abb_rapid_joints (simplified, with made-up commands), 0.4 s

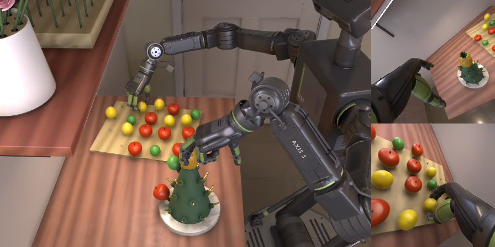R joints 71 52 -70 63 98 -57 -37, 608 -349 43, 1 -1 -100, 76 64 0, 40, tips 15 18 125, 23 73 126, 6 74 125, -10 40 66, -22 39 60. L joints 101 57 -56 100 86 -99 26, 472 279 362, 0 0 -100, -96 26 0, 96, tips 15 11 123, 24 -105 124, 6 -105 125, -10 -40 66, -21 -39 60. Torso joints 406. Base. Camera 623 878 1015, -11 -74 -66, -99 17 -2
T_ROB_R: MoveAbsJ [70.7,51.6,-70.0,63.3,98.1,-57.2,-36.9], v10, fine, tool0;
T_ROB_R: g_MoveTo 40.2;
T_ROB_R: Set_thumb [15.1,18.4,124.6];
T_ROB_R: Set_index [23.4,73.2,125.6];
T_ROB_R: Set_middle [6.4,73.9,125.4];
T_ROB_R: Set_ring [-9.7,40.1,66.0];
T_ROB_R: Set_little [-21.7,38.7,59.7];
T_ROB_L: MoveAbsJ [101.4,57.3,-56.1,99.7,86.2,-98.9,26.2], v10, fine, tool0;
T_ROB_L: g_MoveTo 96.0;
T_ROB_L: Set_thumb [15.0,11.3,123.0];
T_ROB_L: Set_index [23.9,-105.4,124.4];
T_ROB_L: Set_middle [5.9,-105.4,125.3];
T_ROB_L: Set_ring [-10.2,-40.1,66.4];
T_ROB_L: Set_little [-21.4,-38.8,59.6];
Set_torso [405.8];
Set_base [0.0,0.0,0.0];

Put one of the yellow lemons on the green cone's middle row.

T_ROB_R: MoveAbsJ [70.4,51.6,-69.9,63.3,98.0,-57.0,-37.1], v10, fine, tool0;
T_ROB_R: g_MoveTo 18.9;
T_ROB_R: Set_thumb [15.1,22.4,124.2];
T_ROB_R: Set_index [23.5,66.6,125.8];
T_ROB_R: Set_middle [6.4,66.1,125.4];
T_ROB_R: Set_ring [-9.8,40.2,65.4];
T_ROB_R: Set_little [-21.5,38.7,59.6];
T_ROB_L: Set_thumb [15.0,12.0,123.1];
T_ROB_L: Set_index [23.6,-105.5,124.3];
T_ROB_L: Set_middle [5.9,-105.2,125.3];
T_ROB_L: Set_ring [-10.2,-40.2,66.3];
T_ROB_L: Set_little [-21.0,-38.8,59.9];
Set_base [0.0,0.1,0.0];
